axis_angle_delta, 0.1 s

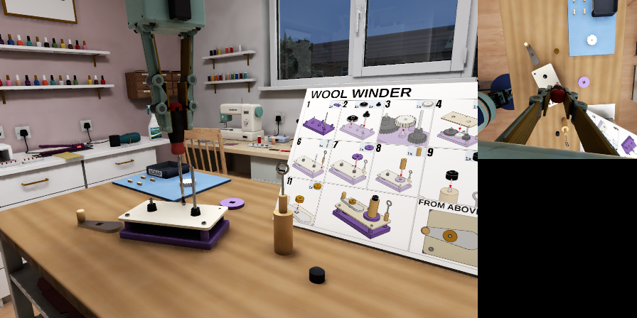R 666 110 220, 0 0 -100, 93 -36 0, 31. Base. Camera 208 -296 270, 84 49 -22, 50 -87 -4

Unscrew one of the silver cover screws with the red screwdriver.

position: -0.1 0.0 -0.2; rotation: 0.00 0.00 1.00 21.0; gripper: 0.0
base: 0.0 0.0 0.0
